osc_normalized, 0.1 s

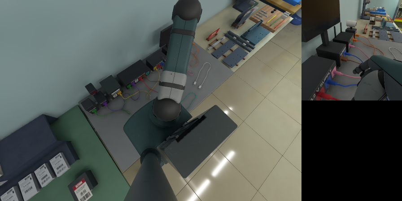R 399 -344 106, 58 9 -81, -3 -99 -14, 70, tips 15 -12 123, 16 104 124, 6 43 75. Base. Head -38 69. Camera -16 139 903, 29 -22 -93, -61 -79 0

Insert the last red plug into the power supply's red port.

[0.014, 0.006, -0.050, 0.003, -0.020, 0.000, -0.32, -0.002, 0.039, 0.003, 0.000, -0.039, 0.007, 0.000, 0.000, 0.000, 0.000, 0.000, 0.000, 0.000, 0.000]
